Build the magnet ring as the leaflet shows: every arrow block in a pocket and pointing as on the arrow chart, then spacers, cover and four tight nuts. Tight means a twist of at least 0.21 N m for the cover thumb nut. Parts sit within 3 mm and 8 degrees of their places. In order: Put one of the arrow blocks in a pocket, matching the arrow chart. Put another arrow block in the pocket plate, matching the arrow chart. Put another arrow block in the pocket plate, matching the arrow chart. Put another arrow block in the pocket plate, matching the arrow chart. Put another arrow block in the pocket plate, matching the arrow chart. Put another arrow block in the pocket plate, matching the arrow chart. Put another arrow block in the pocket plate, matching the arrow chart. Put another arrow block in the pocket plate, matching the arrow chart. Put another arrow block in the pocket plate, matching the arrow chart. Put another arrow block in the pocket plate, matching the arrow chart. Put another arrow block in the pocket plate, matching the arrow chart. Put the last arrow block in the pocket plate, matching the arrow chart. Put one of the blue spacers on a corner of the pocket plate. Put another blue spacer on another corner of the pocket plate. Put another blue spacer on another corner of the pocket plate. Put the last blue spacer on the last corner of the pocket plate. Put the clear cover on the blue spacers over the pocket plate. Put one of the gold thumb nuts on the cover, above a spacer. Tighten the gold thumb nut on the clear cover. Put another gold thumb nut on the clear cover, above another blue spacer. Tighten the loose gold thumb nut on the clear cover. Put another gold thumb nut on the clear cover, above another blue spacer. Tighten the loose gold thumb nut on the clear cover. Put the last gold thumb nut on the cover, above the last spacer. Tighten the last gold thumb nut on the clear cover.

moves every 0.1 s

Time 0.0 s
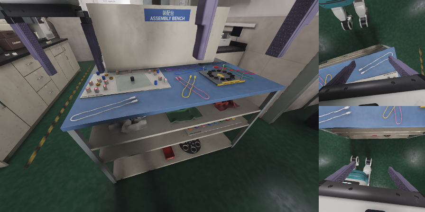C540 R532511299500600500599500511128e592479270 L438530327500600500401500489128e402497271 E494539

hold
R500499500 L500498500
R500494500e500494500 L500494500e500494500
R500489500e500488500 L500489500e499488500
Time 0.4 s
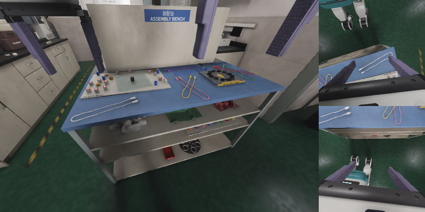C540 R532511299500600500599500511128e592480270 L438530327500600500401500489128e402497271 E494539

R500484500e501483500 L500484500e499483500
R500480500e500480500 L500480500e500480500
R500475500e498478500 L500475500e502478500
R500474500e498478500 L500474500e503478500
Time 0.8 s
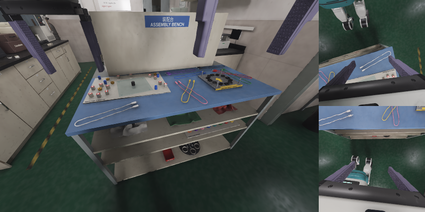C540 R532510299500600500599500511128e592480270 L438529327500600500401500489128e402497271 E494539

R500477500e499479500 L500478500e501479500
R500480500e500480500 L500480500e500480500
R500481500e500480500 L500480500e500480500
R500480500e500480500 L500479500e500479500
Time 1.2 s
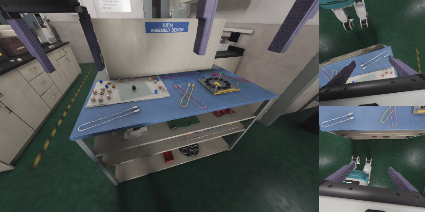C540 R532510299500600500599500511128e591480270 L438528327500600500401500489128e402497271 E494539

R500481500e501480500 L500481500e500480500
R500480500e500480500 L500481500e500480500
R500479500e500480500 L500480500e500480500
R500479500e500479500 L500479500e500479500
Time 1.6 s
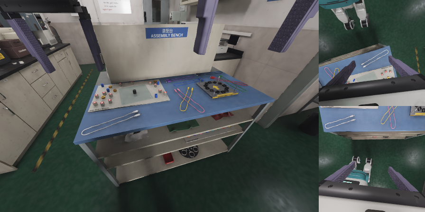C540 R532509299500600500599500511128e591479270 L438529327500600500401500489128e402496271 E494539

R500480500e500479500 L500479500e500479500
R500481500e500480500 L500480500e500480500
R500481500e501481500 L500481500e500481500
R500480500e500481500 L500481500e500481500
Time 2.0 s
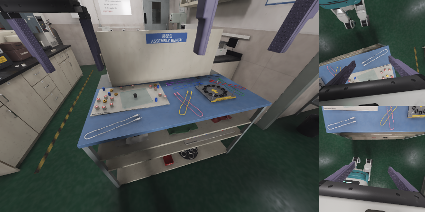C540 R532510299500600500599500511128e591479270 L438528327500600500401500489128e402496271 E494539

R500481500e500481500 L500481500e500481500
R500482500e500481500 L500482500e500481500
R500482500e501481500 L500482500e500481500
R500483500e502481500 L500483500e498482500
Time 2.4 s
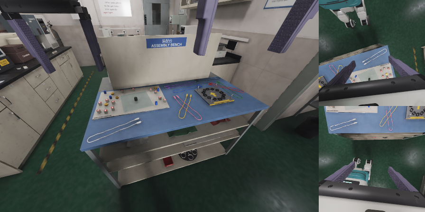C540 R532510299500600500599500511128e591480270 L438529327500600500401500489128e402497271 E494539

R500488500e503483500 L500488500e497484500
R500494500e502491500 L500494500e498491500
hold
hold
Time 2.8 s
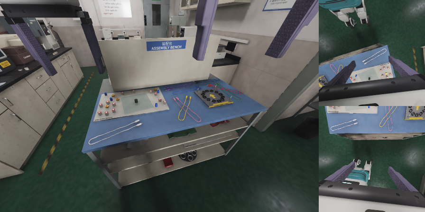C540 R532511299500600500599500511128e592479270 L438531327500600500401500489128e401497271 E494539

hold
L500499500
hold
B500500497
B500500490
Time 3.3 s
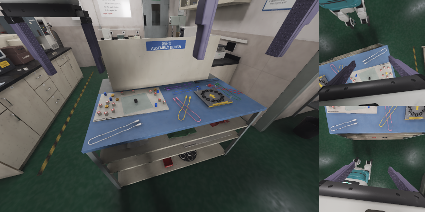C540 R532511299500600500599500511128e592479270 L438530327500600500401500489128e402497271 E494539

B500500479
B500500467
B500500457
R501500500 L502500501 B500500448
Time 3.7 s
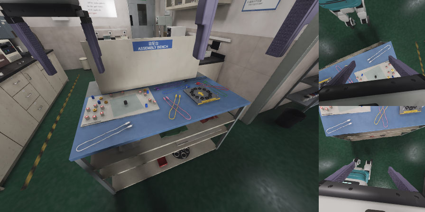C540 R532511299500600500599500511128e591479272 L438530327500600500401500489128e400497269 E494539

B500500440
R501500500 B500500434
B500500429
B500500425
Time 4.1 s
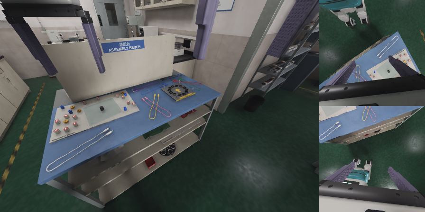C540 R533511299500600500599500511128e590479272 L438530328500600500401500489128e400497268 E494539

B500500423
R501499499 B500500424
B500500425
B500500428
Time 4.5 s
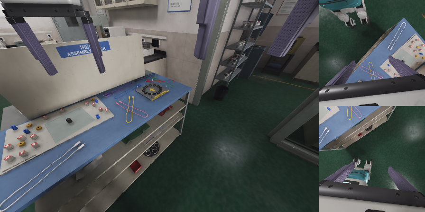C540 R533511299500600500599500511128e591479272 L438530328500600500401500489128e400497268 E494539

B500500433
R499500500 B500500439
B500500447
B500500456
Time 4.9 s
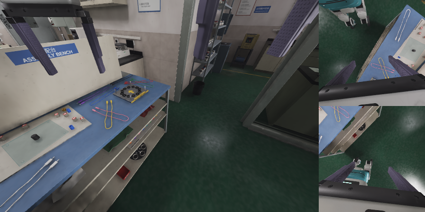C540 R533511299500600500599500511128e591479271 L438530328500600500401500489128e401497269 E494539

B500500466
L499500499 B500500477
R499500500 B500500488
L498499500 B502500496
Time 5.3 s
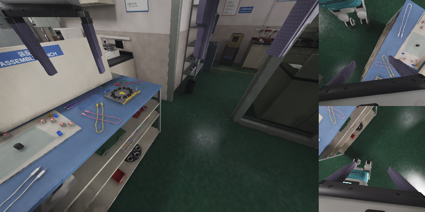C540 R532511299500600500599500511128e592479270 L438530327500600500401500489128e402497271 E494539

R499500501 B508500500
B517500501
B527500501
L500502502 B536500500
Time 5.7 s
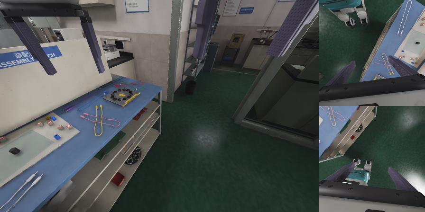C539 R532511299500600500599500511128e592479268 L438530328500600500401500489128e402497269 E494539

B543500500
B549500500
B555500501
B561500501
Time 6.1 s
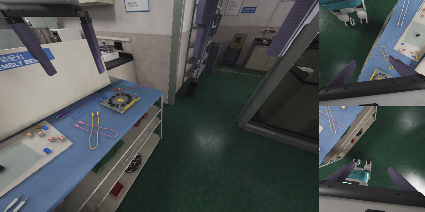C539 R532511299500600500599500511128e592479267 L438530327500600500401500489128e402497268 E494539

B564500501
B566500500
B568500500
B568500501
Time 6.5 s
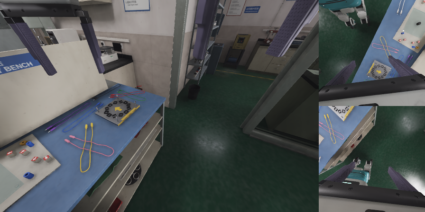C539 R532511299500600500599500511128e592479266 L438530327500600500401500489128e402497267 E494539

B567500501
B564500501
B560500501
B556500501
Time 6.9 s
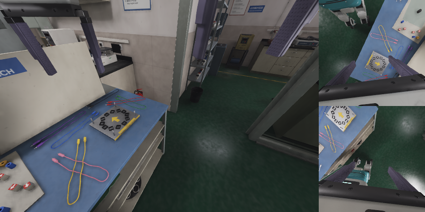C540 R532511299500600500599500511128e592479267 L438530327500600500401500489128e402497268 E494539

B550500500
B543500500
B536500500
B528500501
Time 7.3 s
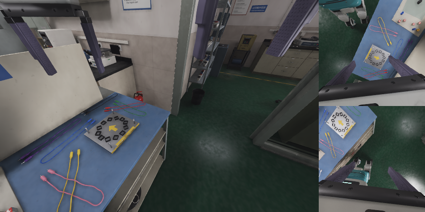C540 R532511299500600500599500511128e592479268 L438530327500600500401500489128e402497269 E494539

B519500501
B509500500
hold
hold
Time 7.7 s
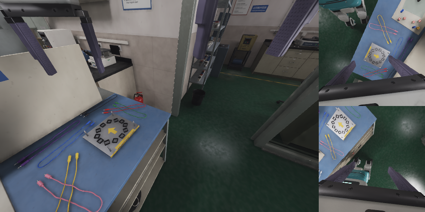C540 R532511299500600500599500511128e592479270 L438530327500600500401500489128e402497271 E494539

hold
hold
hold
hold
R500500499
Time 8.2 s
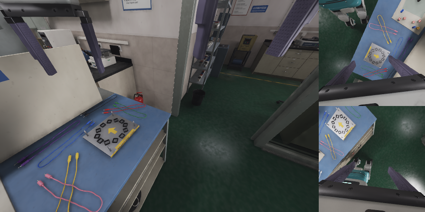C540 R532511299500600500599500511128e592479270 L438530327500600500401500489128e402497271 E494539

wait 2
E502500
E516498
E543495
E577490
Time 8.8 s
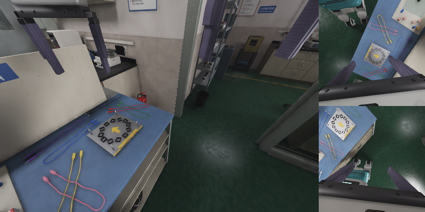C539 R537511296500600500600500504128e594479264 L444530331500600500400500496128e405497277 E497539

E608486
E629484
E638483
E634484
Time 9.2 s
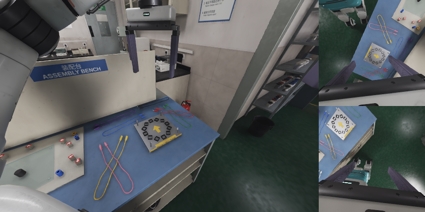C535 R565513268500600500589500455128e599481211 L502532344500600500411500545128e441498317 E527535

E617486
E588489
E553493
hold
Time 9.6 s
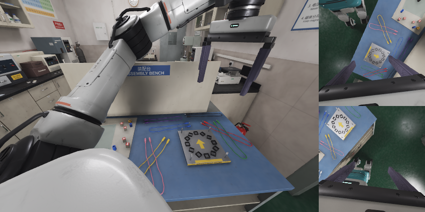C532 R576514236500600500562500421128e583482170 L551533332500600500438500579128e483499333 E552532

hold
hold
hold
hold
hold
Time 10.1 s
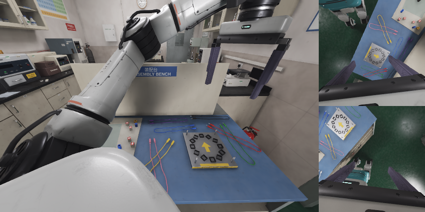C532 R577514234500600500559500419128e581482168 L554533330500600500441500581128e487499333 E554532

L496499506501493499460e491496501
L491499514503485497460e481491502
L484498522506477496460e471486500
L480498528507470496500e467482497
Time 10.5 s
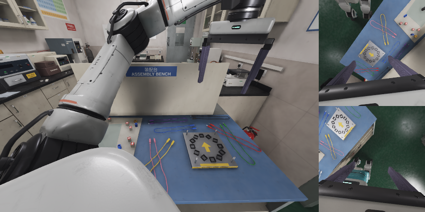C532 R577514234500600500559500419128e581482168 L549532337503600507421498561114e479496333 E554532

L478497531508467495460e470487499
L478497531507467496460e475495501
L477497531506467495460e479498502
L477497531505466495469e480500503
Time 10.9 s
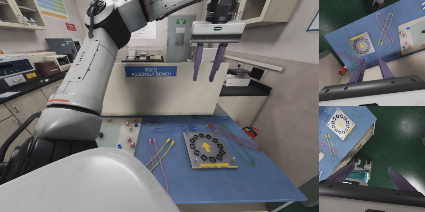C532 R577514234500600500559500419128e581482168 L539531351504598519401501514036e467492333 E554532

L477497530504467494500e480501503
L478497530504467492500
L478496530504467492500
L478496530504468492500
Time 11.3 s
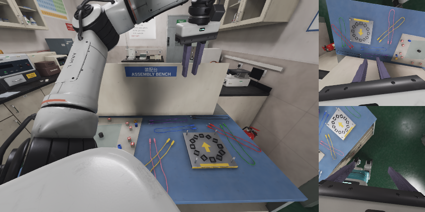C532 R577514234500600500559500419128e581482168 L529530364504596526408513464034e459493335 E554532

L478496530503469491500
L478496529503469490500
L478496529503468490500
L478496529503469490500
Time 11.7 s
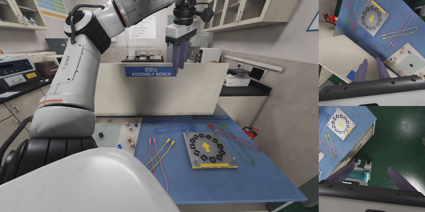C532 R577514234500600500559500419128e581482168 L520528376504595532433526431034e452496336 E554532

L478496529502469489500
L478496529502469489500
L479496528502470489500
L479496528503471488500
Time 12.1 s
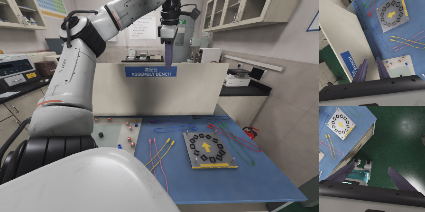C532 R577514234500600500559500419128e581482168 L509527390504593537483537409034e447498337 E554532

L479496528503471488500
L478496528502470487500
L479496528502470487500
L479496528502471487500
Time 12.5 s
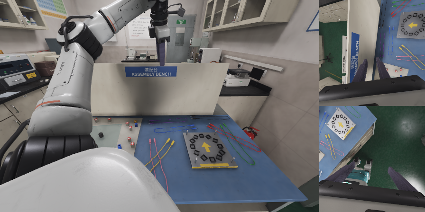C532 R577514234500600500559500419128e581482168 L500525402505591541533538413034e443501338 E554532

L479495528502472487500
L479495528502472487500
L479496528502472486500
L479496527502472486500
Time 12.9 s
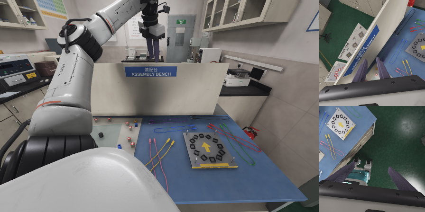C532 R577514234500600500559500419128e581482168 L490523415505589545573528437034e443502339 E554532

L479496527502472486500
L480495527502473486500
L480495527502473486500
L480495527502474485500
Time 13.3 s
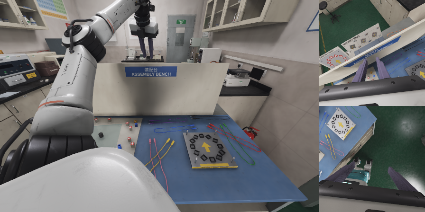C532 R577514234500600500559500419128e581482168 L481521427505587549596509474034e445502339 E554532

L480495527503474485500
L481495526503475486500
L485496521504481489500
L490497514504487493500
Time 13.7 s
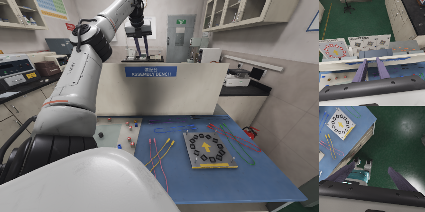C532 R577514234500600500559500419128e581482168 L474519437505584554599490507034e450502340 E554532

L494498507502493496500
hold
hold
hold
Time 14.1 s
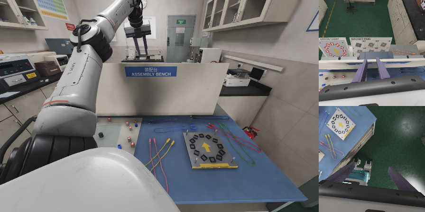C532 R577514234500600500559500419128e581482168 L473519438504583555599488511034e450502340 E554532

L498505493497501500500
L496511483493501500500
L492522471488501498500
L486532461484501497500
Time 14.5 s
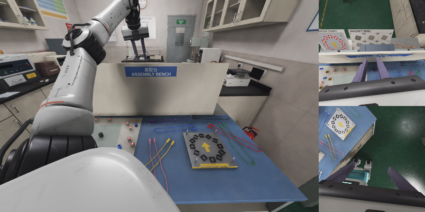C532 R577514234500600500559500419128e581482168 L471524430506588546599488511034e444504340 E554532

L480541458483502496500
L476546459485502496500
L472548464487502496500
L470548469489502495500
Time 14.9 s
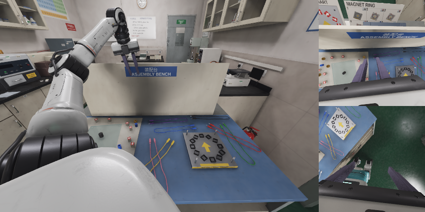C532 R577514234500600500559500419128e581482168 L459546412513596525598484511034e425521340 E554532

L469549473491502494500
L467550476492502495500
L465550478493501495500e476548485
L465549478494501495500e473537478
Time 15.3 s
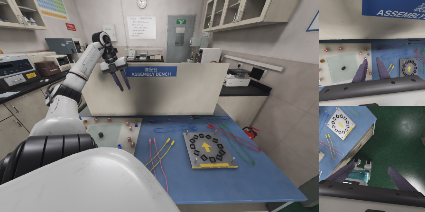C532 R577514234500600500559500419128e581482167 L445567402522596515597477511034e413544335 E554532

L460548477494501496500e470530470
L458543477495501497500e471519469
L456538477495501500500e471507466
L452534476496501502500e472498466
